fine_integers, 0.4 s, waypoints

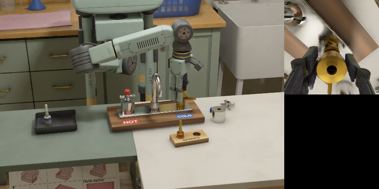R 567 193 89, 1 0 -100, -76 64 -1, 46. Camera 2087 -123 838, -89 10 -44, 12 99 -2
56680,19316,8915,-13226,28457,-74,4595

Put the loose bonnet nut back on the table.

56694,19299,10320,-13225,28452,-75,4591
